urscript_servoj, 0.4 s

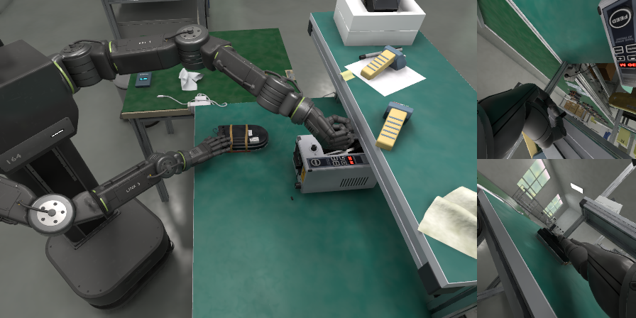R joints 55 -19 -94 64 30 -19 29, 367 373 -6, 10 48 -87, 19 85 49, 24, tips 47 87 63, 23 120 82, 4 129 86, -15 122 82, -33 104 71. L joints 99 52 -99 64 43 -26 -55, 756 473 285, 72 69 -1, -62 65 43, 0, tips 15 -28 91, 16 -44 92, 6 -37 53, -8 -35 48, -18 -34 43. Torso joints 606. Camera 875 -66 785, -42 48 -77, 76 65 -2
servoj([0.9536, -0.3306, -1.6363, 1.1221, 0.5224, -0.3301, 0.5033]) # right
rq_move(178) # right
set_thumb([0.047, 0.087, 0.063]) # right
set_index([0.023, 0.120, 0.082]) # right
set_middle([0.004, 0.129, 0.086]) # right
set_ring([-0.015, 0.122, 0.082]) # right
set_little([-0.033, 0.104, 0.071]) # right
servoj([1.7192, 0.9161, -1.7365, 1.1181, 0.7569, -0.4459, -0.9605]) # left
rq_move(255) # left
set_thumb([0.015, -0.028, 0.091]) # left
set_index([0.016, -0.044, 0.092]) # left
set_middle([0.006, -0.037, 0.053]) # left
set_ring([-0.008, -0.035, 0.048]) # left
set_little([-0.018, -0.034, 0.043]) # left
set_torso([0.606])

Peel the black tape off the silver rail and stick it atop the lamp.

servoj([0.9588, -0.3333, -1.6442, 1.1176, 0.5328, -0.3347, 0.5020]) # right
rq_move(189) # right
set_index([0.023, 0.116, 0.086]) # right
set_middle([0.004, 0.126, 0.088]) # right
servoj([1.7057, 1.0806, -1.6239, 1.5139, 0.6621, -0.7867, -0.6248]) # left
rq_move(253) # left
set_thumb([0.015, -0.034, 0.088]) # left
set_index([0.017, -0.039, 0.088]) # left
set_middle([0.006, -0.038, 0.052]) # left
set_ring([-0.009, -0.035, 0.048]) # left
set_little([-0.018, -0.035, 0.042]) # left
